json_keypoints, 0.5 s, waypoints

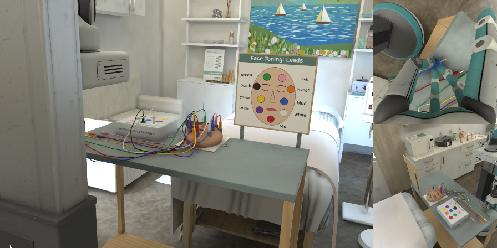R 348 295 14, 0 0 -100, 92 -40 0, 9, tips 0 -13 146, 105 -34 136, 7 10 146, -7 10 146, -102 -33 139. Base. Camera -589 -612 430, 88 40 -25, 41 -91 3
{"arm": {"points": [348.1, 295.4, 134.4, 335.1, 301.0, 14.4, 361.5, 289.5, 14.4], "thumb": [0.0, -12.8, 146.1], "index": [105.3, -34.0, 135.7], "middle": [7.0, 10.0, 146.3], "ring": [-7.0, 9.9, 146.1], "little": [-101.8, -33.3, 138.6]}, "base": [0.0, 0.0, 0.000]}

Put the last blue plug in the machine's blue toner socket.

{"arm": {"points": [349.8, 294.5, 150.5, 340.6, 298.1, 30.5, 359.1, 290.3, 30.5], "thumb": [0.0, -3.3, 141.2], "index": [96.5, -31.2, 141.5], "middle": [3.6, 3.5, 142.7], "ring": [-3.5, 3.4, 142.6], "little": [-94.9, -30.9, 143.2]}, "base": [-0.1, 0.0, 0.000]}
